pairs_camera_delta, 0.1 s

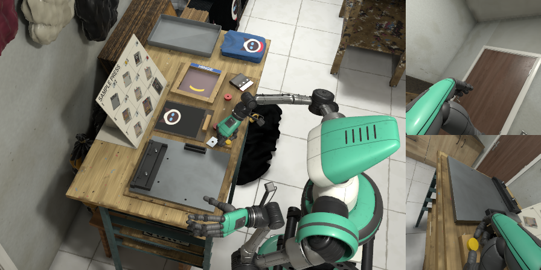R 102 37 2044, -7 63 77, -79 44 -43, 14, tips 16 25 104, 18 64 106, 7 43 75, -10 40 65, -22 39 59. L -9 210 1345, -92 -26 28, 36 -36 86, 96, tips 15 12 123, 21 -106 124, 4 -106 125, -13 -107 122, -28 -104 102. Base. Camera 1640, 4 -62 -78

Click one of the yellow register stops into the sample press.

R: position x=+0 y=+4 z=+6 rotation rx=-0.2 ry=+0.2 rz=-0.2 grip=+8 thumb thumb_x=+2 thumb_y=-6 thumb_z=+2 index index_x=-1 index_y=+5 index_z=+1 middle middle_x=+0 middle_y=+0 middle_z=+0 ring ring_x=+0 ring_y=+0 ring_z=+0 little little_x=+0 little_y=+0 little_z=+0 | L: position x=-1 y=-1 z=+1 rotation rx=-0.1 ry=+0.0 rz=+0.0 | base forward=+0 left=+0 turn_left=+0.0
